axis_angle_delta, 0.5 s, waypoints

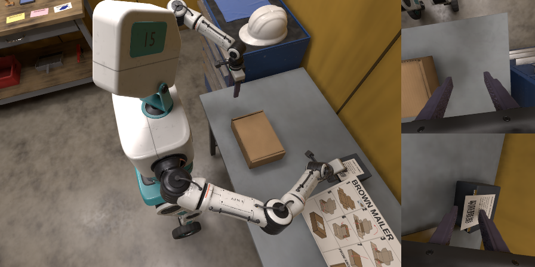R 740 -305 864, 71 -1 -71, 71 -1 71, 44. L 454 244 942, 0 0 -100, 3 100 0, 66. Base. Camera 89 -484 1928, 11 48 -87, 95 -32 -6

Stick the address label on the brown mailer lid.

right position: 0.0 0.0 0.1; rotation: -0.71 0.69 0.17 0.4; gripper: 0.6
left position: 0.0 0.0 0.0
base: 0.0 0.0 0.0
